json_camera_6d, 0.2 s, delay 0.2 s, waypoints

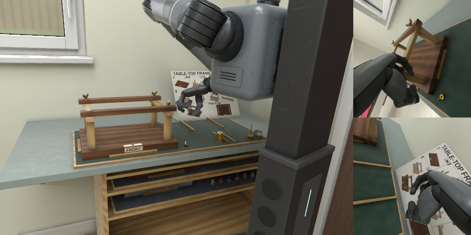R 240 -127 1380, -4 96 29, -95 -13 30, 7, tips 17 30 108, 25 63 109, 6 44 75, -13 40 66. L 39 -16 1026, -27 96 1, 94 27 -19, 11, tips 17 -27 108, 26 -65 109, 6 -44 74, -13 -40 66. Base. Camera 432, 4 -96 -29
{"right": {"position": [0.240, -0.127, 1.380], "rotation": [-0.325, 0.263, -0.909, -0.945, -0.130, 0.300], "gripper": 0.007, "thumb": [0.017, 0.030, 0.108], "index": [0.025, 0.063, 0.109], "middle": [0.006, 0.044, 0.075], "ring": [-0.013, 0.040, 0.066]}, "left": {"position": [0.039, -0.016, 1.026], "rotation": [0.185, 0.043, 0.982, 0.944, 0.271, -0.189], "gripper": 0.011, "thumb": [0.017, -0.027, 0.108], "index": [0.026, -0.065, 0.109], "middle": [0.006, -0.044, 0.074], "ring": [-0.013, -0.040, 0.066]}, "base": [0.000, 0.000, 0.000]}

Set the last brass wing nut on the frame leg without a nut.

{"right": {"position": [0.239, -0.128, 1.379], "rotation": [-0.330, 0.259, -0.908, -0.943, -0.133, 0.304], "gripper": 0.008, "thumb": [0.017, 0.030, 0.108], "index": [0.025, 0.063, 0.109], "middle": [0.006, 0.044, 0.074], "ring": [-0.013, 0.040, 0.067]}, "left": {"position": [0.040, 0.081, 1.034], "rotation": [0.172, 0.046, 0.984, 0.950, 0.257, -0.178], "gripper": 0.011, "thumb": [0.018, -0.027, 0.107], "index": [0.025, -0.065, 0.109], "middle": [0.006, -0.044, 0.075], "ring": [-0.013, -0.040, 0.066]}, "base": [0.000, 0.000, 0.000]}
